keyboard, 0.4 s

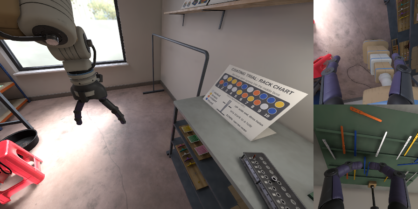R 709 478 -19, 14 99 6, -38 -1 93, 13, tips 0 -15 130, 0 15 131. L -192 277 283, 0 100 0, 100 0 3, 126, tips 0 75 146, 0 -74 147. Base. Head -2 36. Camera 1335, 0 59 81, 100 0 0

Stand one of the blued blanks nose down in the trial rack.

R> d2 f2 s1 x1
